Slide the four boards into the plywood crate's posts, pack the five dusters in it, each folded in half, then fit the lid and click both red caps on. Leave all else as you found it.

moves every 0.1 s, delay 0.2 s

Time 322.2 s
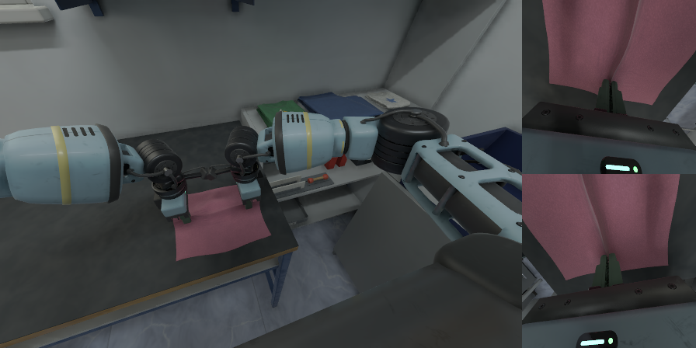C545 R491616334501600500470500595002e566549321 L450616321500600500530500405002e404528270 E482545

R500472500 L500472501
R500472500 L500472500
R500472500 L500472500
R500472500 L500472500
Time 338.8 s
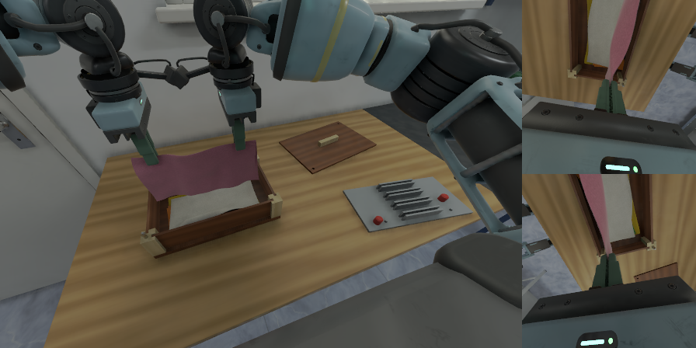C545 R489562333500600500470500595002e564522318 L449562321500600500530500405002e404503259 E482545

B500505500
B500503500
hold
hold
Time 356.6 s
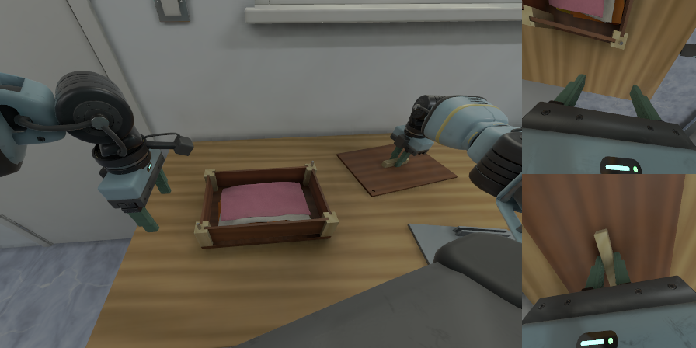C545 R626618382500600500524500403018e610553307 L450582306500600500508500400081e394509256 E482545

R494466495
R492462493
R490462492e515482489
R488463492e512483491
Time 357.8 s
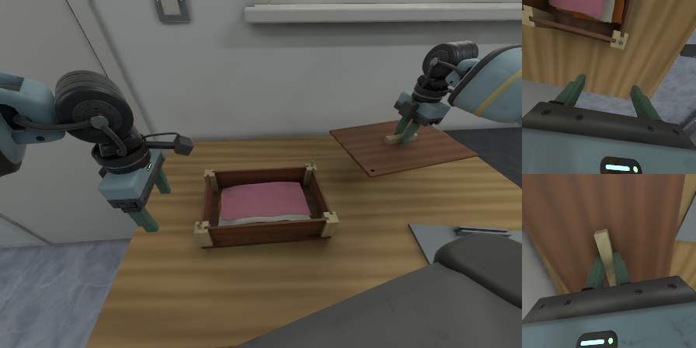C545 R606585370501600500523500403018e624540296 L450581305500600500508500400081e394509255 E482545

R464499484500501500500
R465499484500501500500
R465499485e498497502
R464499485499502500500
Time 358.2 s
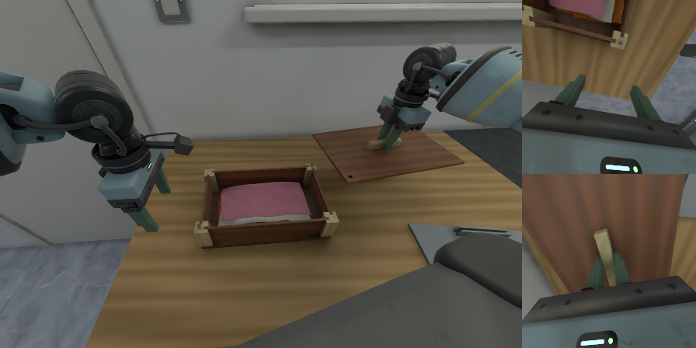C545 R590585364501600500520500402018e625541295 L450581305500600500508500400081e394509255 E482545

R464498485
R464498485500501501500
R465498484500501501500
R465499484500502500500
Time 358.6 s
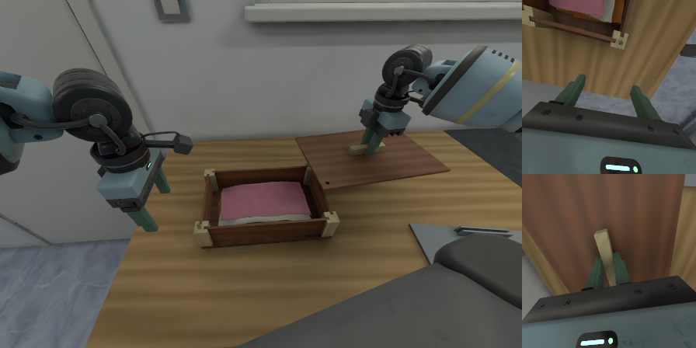C545 R574584357501600500517500402018e623539297 L450581305500600500508500400081e394509255 E482545

R465499485
R464499485500501500500
R464498485500501500500e486496511
R465498485500501500500e484496512
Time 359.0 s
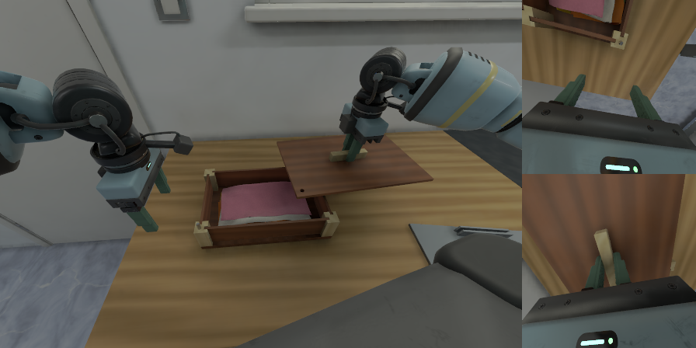C545 R559584350501600500515500401018e618540301 L450581305500600500508500400081e394509255 E482545

R465498485500501500500e483496512
R465499484500502500500e480497513
R464498484e479498513
R465499485500501500500e477497513
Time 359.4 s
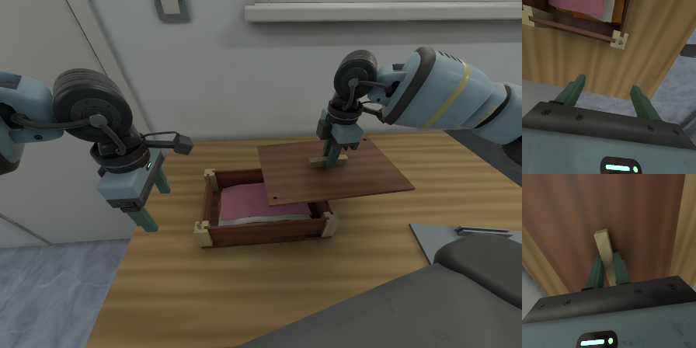C545 R543584344501600500512500401018e611538306 L450581305500600500508500400081e394509255 E482545

R465499485499501500500e475497513
R465499485500502501500e474496512
R464501486
R464503489500501500500
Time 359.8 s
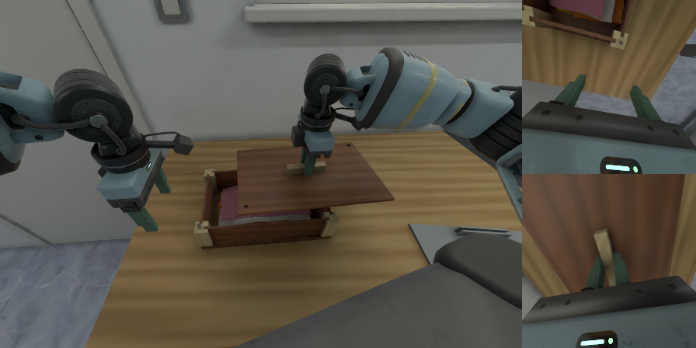C545 R527584337501600500510500400018e601537312 L450581305500600500508500400081e394509255 E482545

R464506492
R468508495
R473508497
R479506498
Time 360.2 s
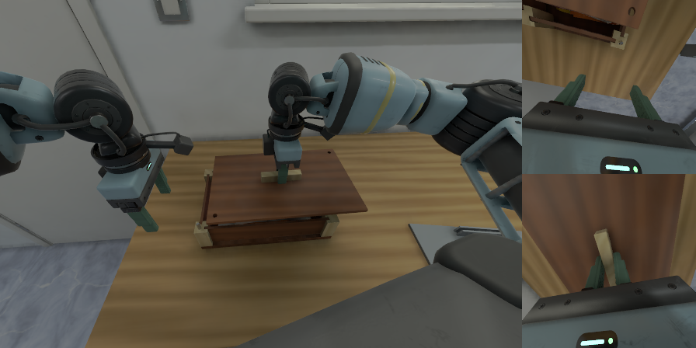C545 R511587333501600500508500400018e588537317 L450581305500600500508500400081e394509255 E482545

R486504499
R493502499
hold
hold
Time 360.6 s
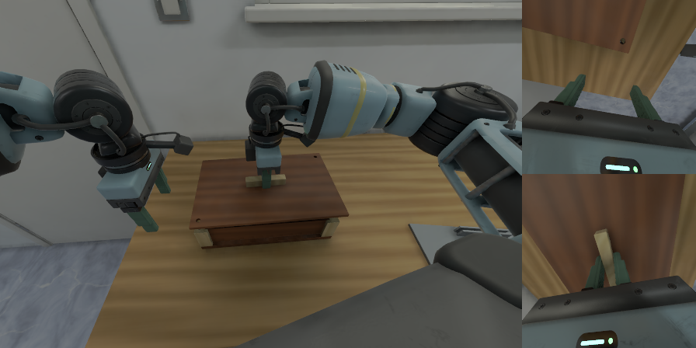C545 R503589332500600500508500400018e580539320 L450581305500600500508500400081e394509255 E482545

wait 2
R500499500
R500500500
R499501500500500501500
R499501500
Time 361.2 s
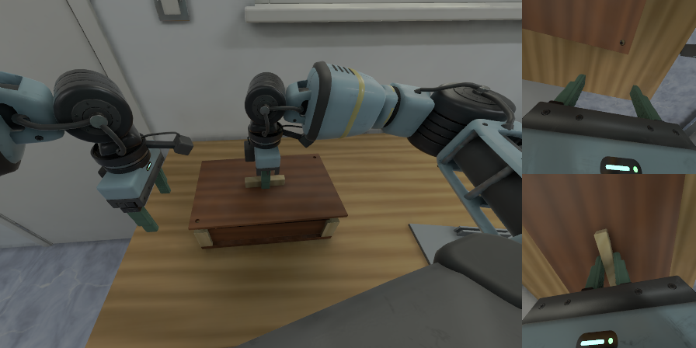C545 R503590332500600500508500400018e579539320 L450581305500600500508500400081e394509255 E482545

R500501500
R500502500
R500503500
R500503500
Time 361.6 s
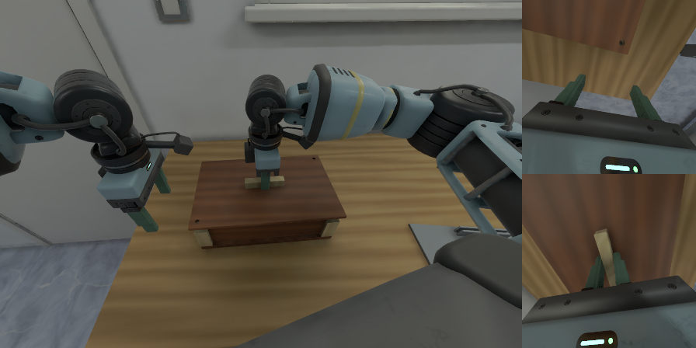C545 R503591332499600500508500400018e579540320 L450581305500600500508500400081e394509255 E482545

R500503500
R500503500
R500503500
R500503499
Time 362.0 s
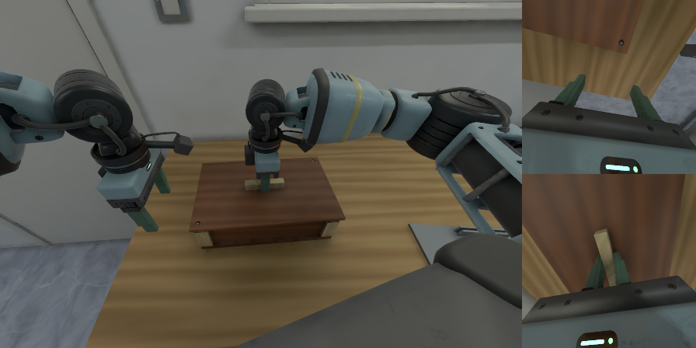C545 R503593332499600500508500400018e579541320 L450581305500600500508500400081e394509255 E482545

R500503499
R500503500
R500502500
R500501500
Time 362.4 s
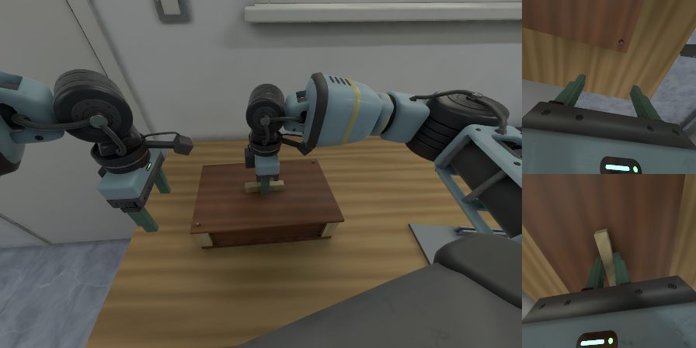C545 R503595332500600500508500400018e579542320 L450581305500600500508500400081e394509255 E482545

R500501500
R500501500
R500501500
R500502500
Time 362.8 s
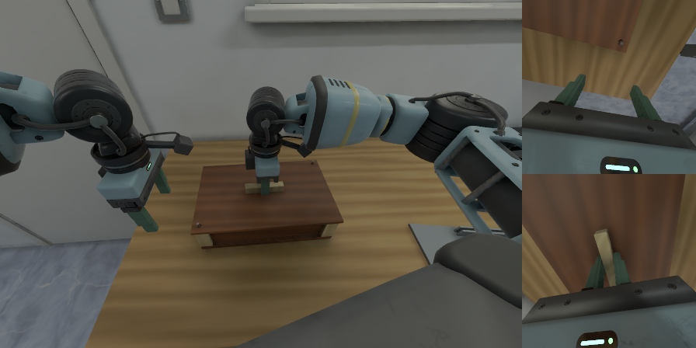C545 R503596332499600500508500400018e580542320 L450581305500600500508500400081e394509255 E482545

R500503500
R500499500
hold
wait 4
R500500499500500500520
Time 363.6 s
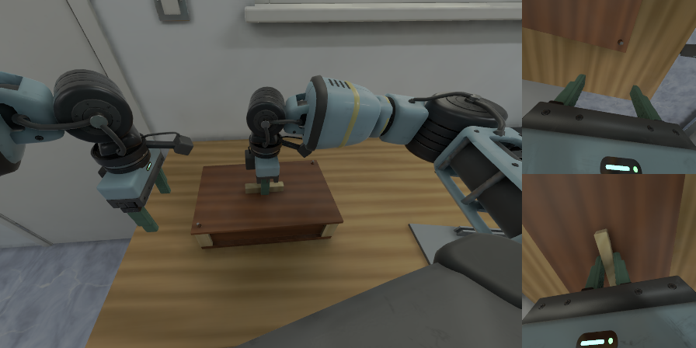C545 R503596332499600500508500400018e580542320 L450581305500600500508500400081e394509255 E482545

hold
hold
hold
hold
hold
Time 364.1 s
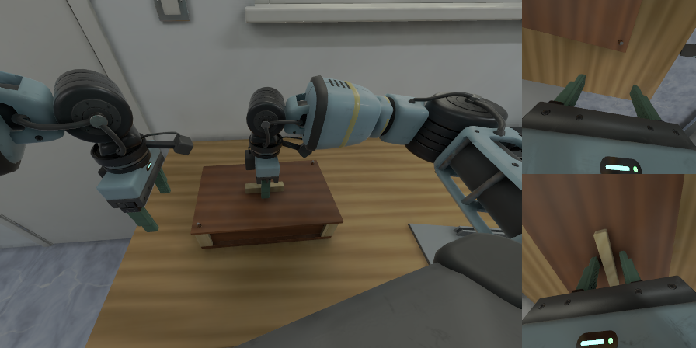C545 R503596332499600500508501400038e580542320 L450581305500600500508500400081e394509255 E482545

R501491501 L497500499
R502481500 L494499498
R509474497 L490498498
R518474494 L488499497
R527479491 L488499497
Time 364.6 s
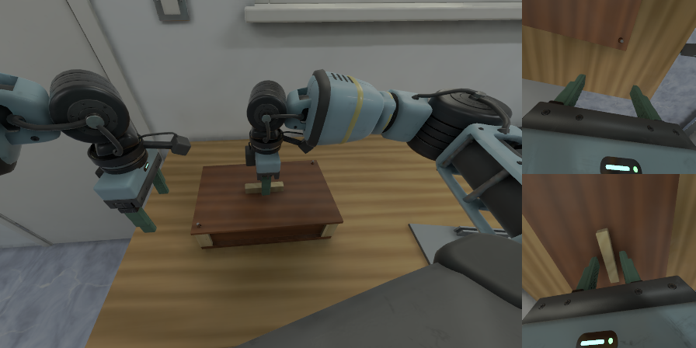C545 R503592332499600500508501400038e580541320 L449581305500600500508500400081e393509254 E482545

R535488487 L487498497
R539495484 L486498496
R539500484 L486498496
R539502484499500499500 L486498497
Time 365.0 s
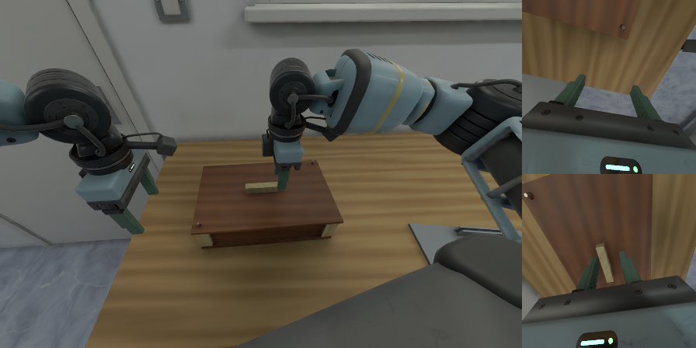C545 R514583328499600501508501400038e591537316 L444580304500600500508500400081e389509251 E482545

R539502484 L486498497
R539503483e537500477 L486499497
R538503483 L487499496
R538502484 L487498496
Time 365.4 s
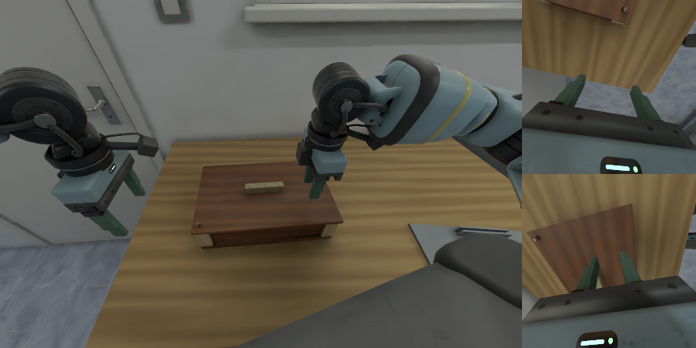C545 R532583321499600500508500400038e608539309 L437579302500600500508500400081e385510247 E482545

R539502484500500499503 L486498497
R539502484 L486498497
R539503484 L486499497
R538503484499500500500 L486499497
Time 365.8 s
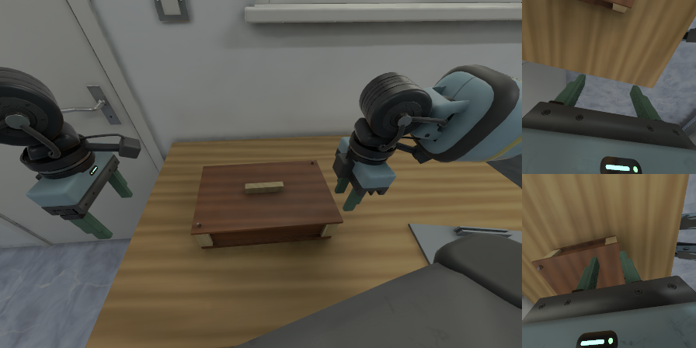C545 R549584314500600501508501400040e623540296 L431579301500600501508501400081e381511243 E482545

R539502483 L486498497
R539502483 L487498496
R538502484 L487499496
R538503484 L486499496499500500500
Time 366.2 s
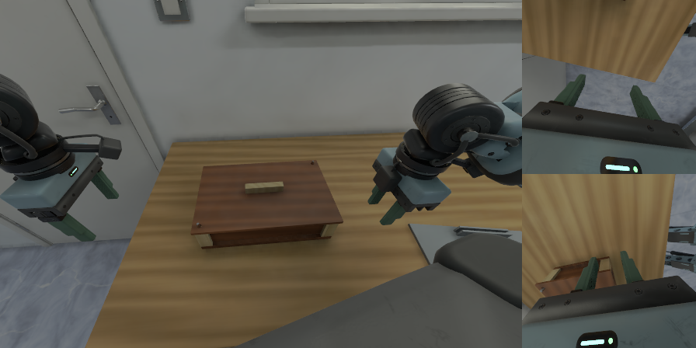C545 R566586306500600500508500400041e637541278 L425578300500600501508501400081e378512239 E482545

R538503484e515506448 L486498497e495500491
R539502484e511507448 L486498497e495499490
R539503484e507507448 L486498497e495500490
R538506485 L486498497
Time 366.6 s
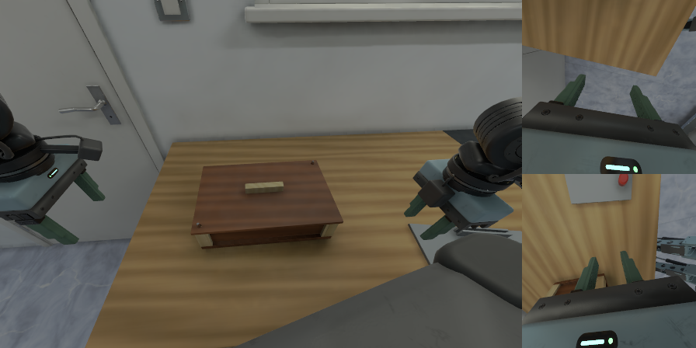C545 R583587299500600500508500400041e646543256 L419577298500600500508500400081e376513235 E482545

R535511486 L487499496
R531519488 L486498497
R526528489e496503466 L486499497
R522529491e496503472 L488499497
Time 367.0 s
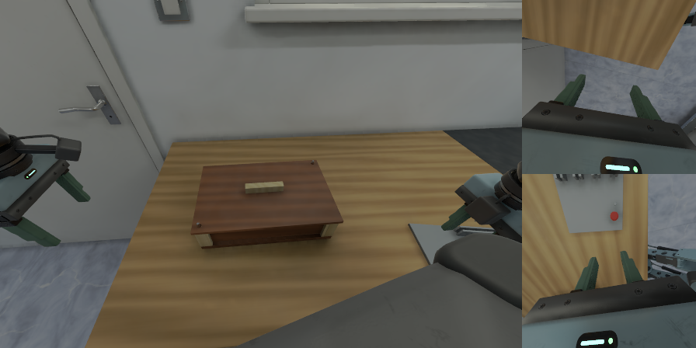C545 R600589293500600500508500400041e648545233 L413576297500600500508500400081e373513231 E482545

R518526493e496501479 L490499498
R513519495e497500487 L492499498
R508513497 L494499499
R504506499
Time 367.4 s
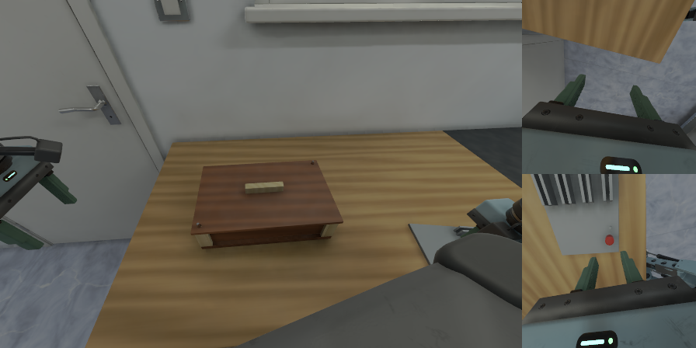C545 R610601288500600500508500400041e646546220 L408576296500600500508500400081e372515227 E482545

R502502499
L500500500
R500500500
R500501500500500500497
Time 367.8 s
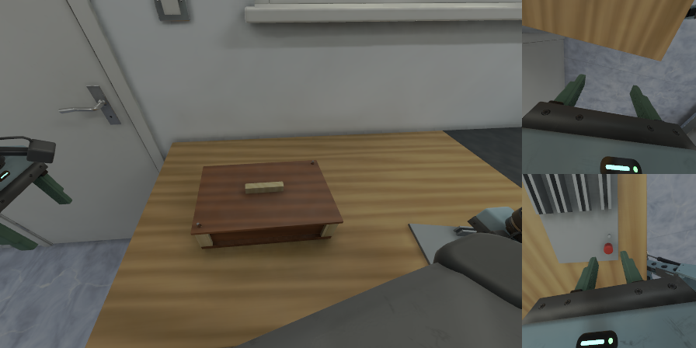C545 R612605287501600500508500400041e645546218 L406576295500600500508500400081e371515227 E482545

R500507501500500500497
R500512501500500501500 L500500500500500499500
R500515501
R501515500500500500496
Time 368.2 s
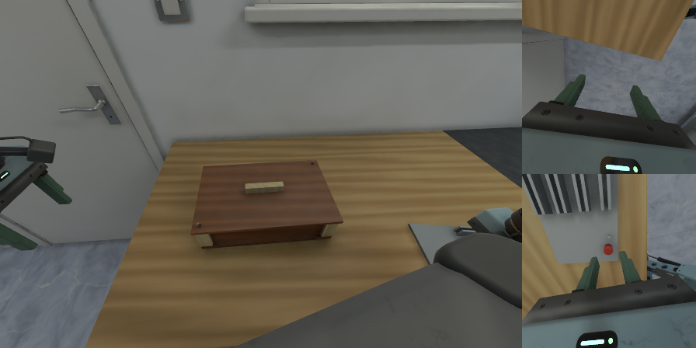C545 R612606287501600500508500400038e646546218 L406576295499600500508500400081e371515227 E482545

R501515500e500504502
R500515501501500500500
R500513500
R500509500
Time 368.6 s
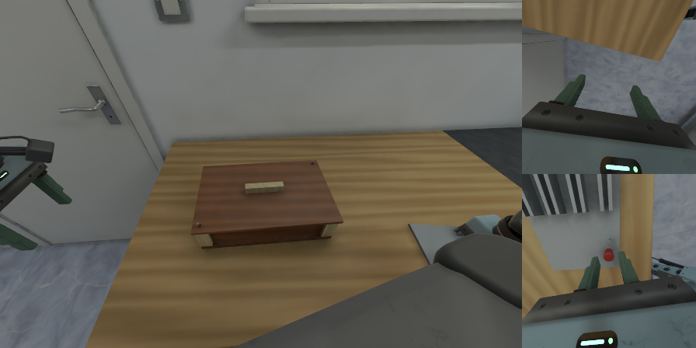C545 R613613288500600500508499400034e646546219 L406576295500600500508500400081e371515226 E482545

R500505500
hold
hold
hold
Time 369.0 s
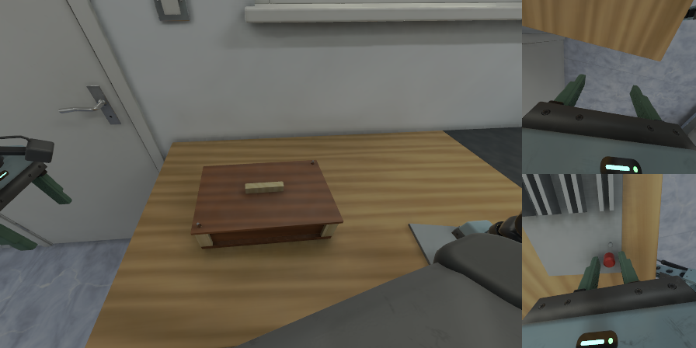C545 R613617288500600500508500400034e646547219 L406576295500600500508500400081e371515226 E482545

R499500500500500500493
R498500500500500500466
hold
hold
hold
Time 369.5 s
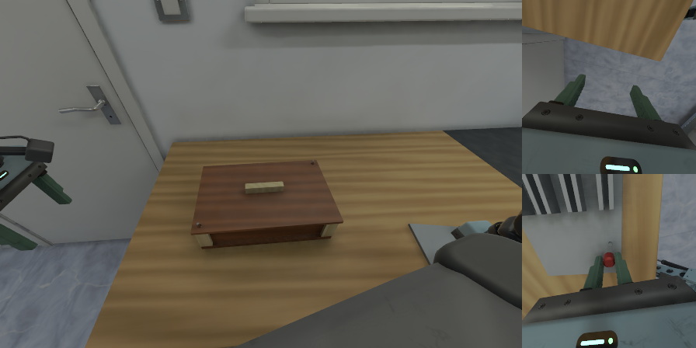C545 R612617288500600500508500400019e646547220 L406576295500600500508500400081e371515226 E482545

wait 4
R500491500
R498480502
R492473508e502502508
R485469515e504502522
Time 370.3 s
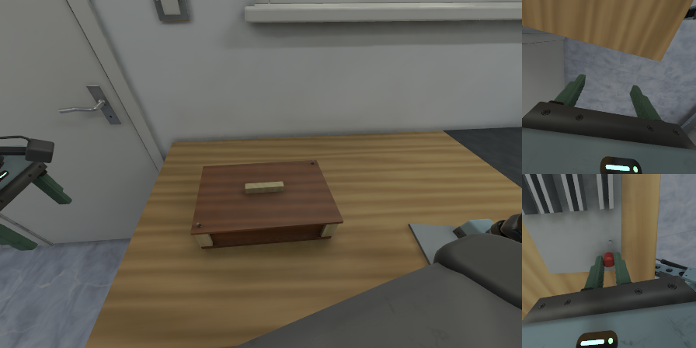C545 R612614288500600500508500400019e646546219 L406576295500600500508500400081e371515226 E482545

R480469521e505501534
R476471524499500500500e504499544
R474471526e503499547
R473473525
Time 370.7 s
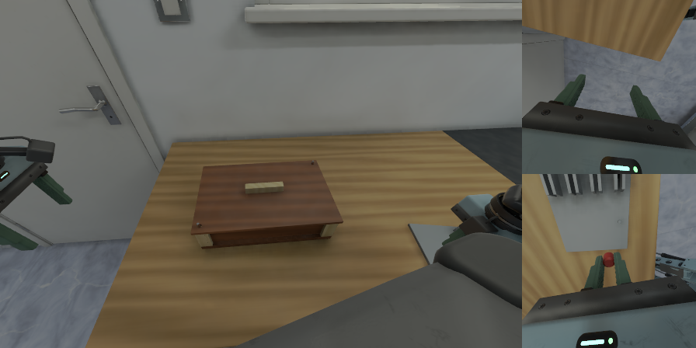C545 R605601295500600500508500400019e647547228 L406576295500600500508500400081e371515227 E482545

R468477522
R463484517
R458490513
R456495509
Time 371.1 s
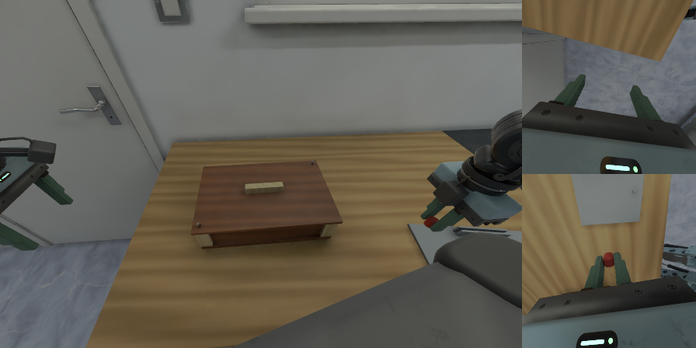C545 R591591305500600500508500400019e647546249 L406577296500600500508500400081e371515227 E482545

R455496508
R455496508
R455496509
R454496509500500500500
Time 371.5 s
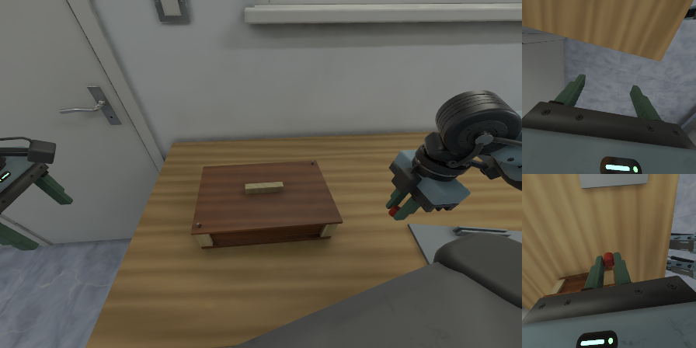C545 R572588310500600500508500400019e641542271 L406576296500600500508500400081e371515227 E482545

R455496508
R455496507e465491540
R455497504
R455498500
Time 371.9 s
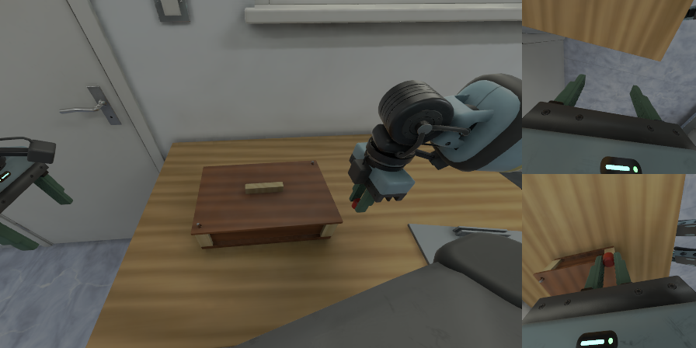C545 R552586313500600500508500400019e628540292 L406576295500600500508500400081e371515227 E482545

R454499497
R453499496
R453499495e457492524
R454500495
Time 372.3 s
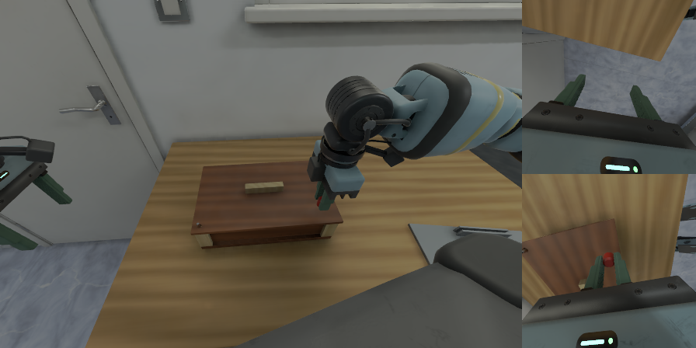C545 R531585313500600500508500400019e611537307 L406576295500600500508500400081e371515227 E482545

R454500495
R454500494
R454499495
R454499495
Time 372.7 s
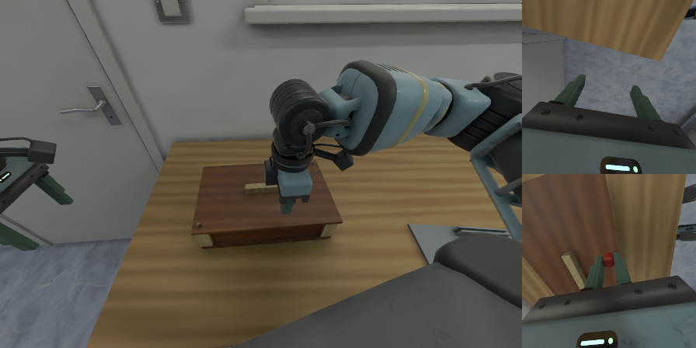C545 R511585311500600500508500400019e590535317 L406577296500600500508500400081e371515227 E482545

R454499495e453495505
R454500495e454494502
R455502495
R455504495
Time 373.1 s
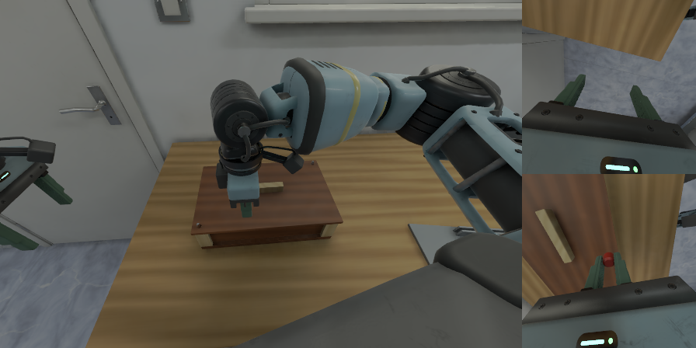C545 R490585308500600499508499400019e569533320 L406576295500600500508500400081e371515227 E482545

R460509496
R467512498
R476511499
R484508499
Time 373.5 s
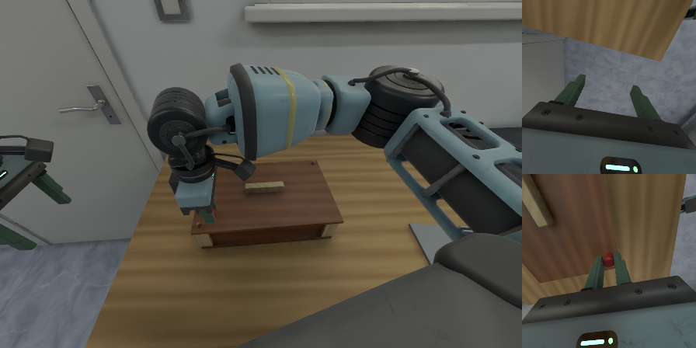C545 R472587306500600499508499400019e550533319 L406576295500600500508500400081e371515226 E482545

R492504499
hold
hold
hold
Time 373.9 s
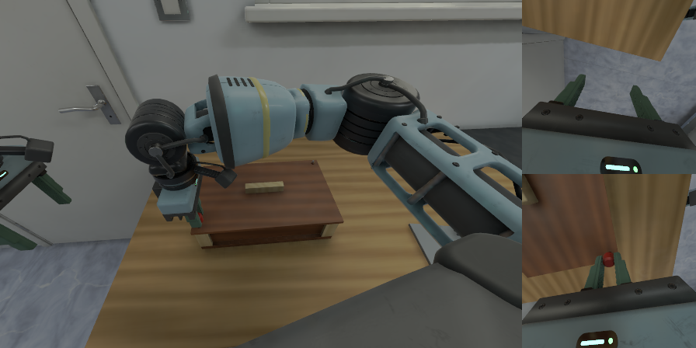C545 R466590306500600500508500400019e543535318 L406576295500600500508500400081e371515226 E482545

R499501500
R498503499
R498504499
R498503499
R498502498500500499500
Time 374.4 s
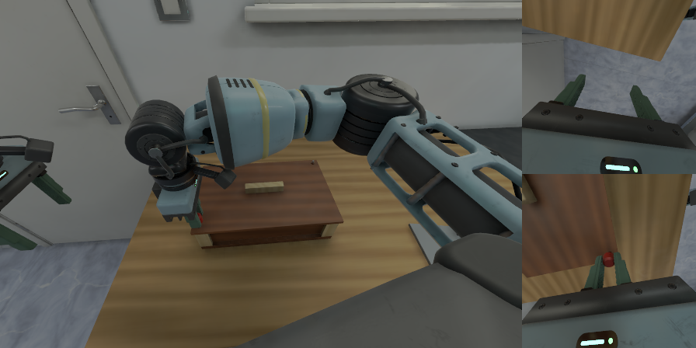C545 R465591305499600500508500400019e542536318 L406576295500600500508500400081e371515226 E482545

R498502498
hold
hold
hold
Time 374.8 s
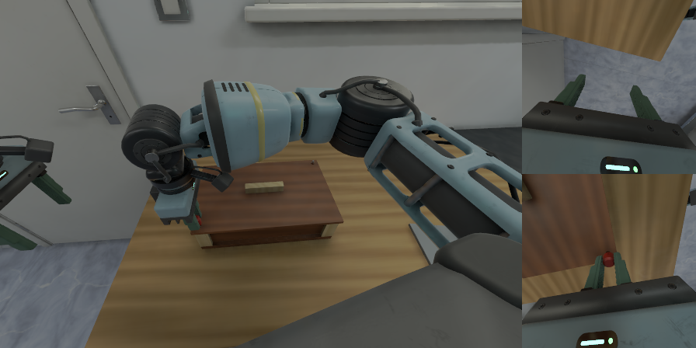C545 R465592305500600500508500400019e541536317 L406576295500600500508500400081e371515226 E482545

hold
R501501500
hold
R500502500
R500503500
hold
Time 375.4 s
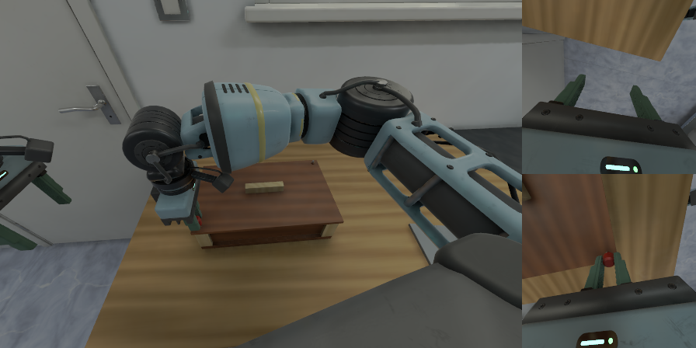C545 R465592305500600500508500400019e541536317 L406576295500600500508500400081e371515226 E482545

R500502500
R500503500
R500503500
R500503500
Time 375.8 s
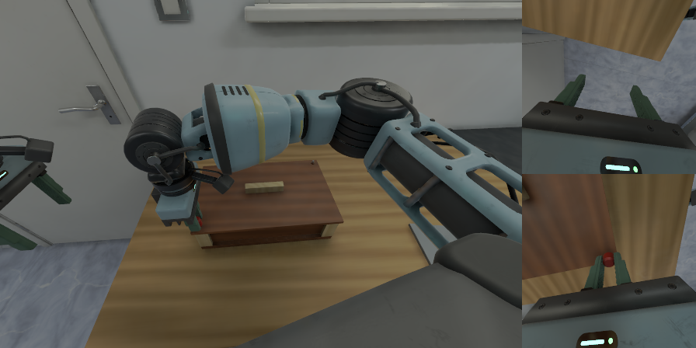C545 R465593305500600500508500400019e541537317 L406576295500600500508500400081e371515226 E482545

R500503500
R500503500
R500503500
R500503500
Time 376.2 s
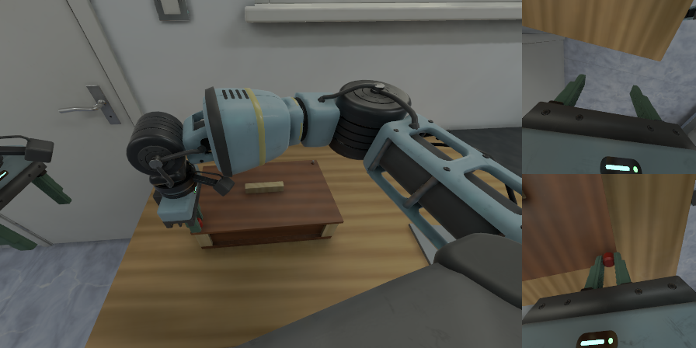C545 R465594305500600500508500400019e541538318 L406576295500600500508500400081e371515226 E482545

R500504500
R500505500
R500500500
hold
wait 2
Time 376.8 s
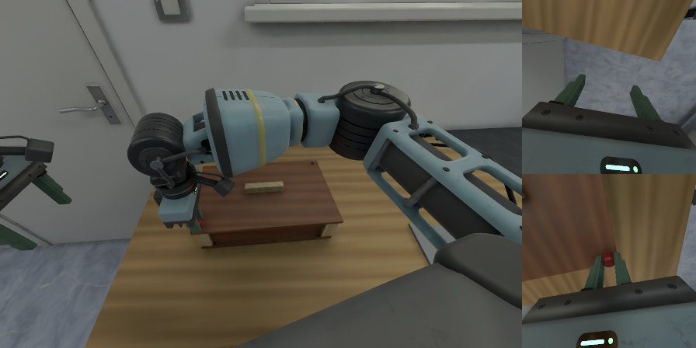C545 R465595305500600500508500400019e541538318 L406576295500600500508500400081e371515226 E482545

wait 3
R500501500
R500502500
R500503500
R500504500
R500505500
R500506500
R500507500
R500508500
R500509500
R500510500
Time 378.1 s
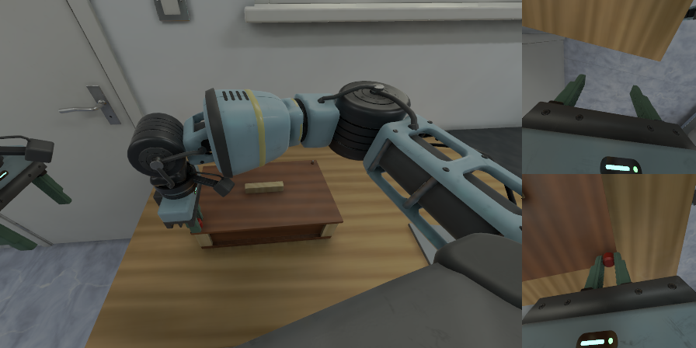C545 R465595305500600500508500400019e541538318 L406576295500600500508500400081e371515227 E482545

hold
R500511500
hold
R500511500
R500511500
hold
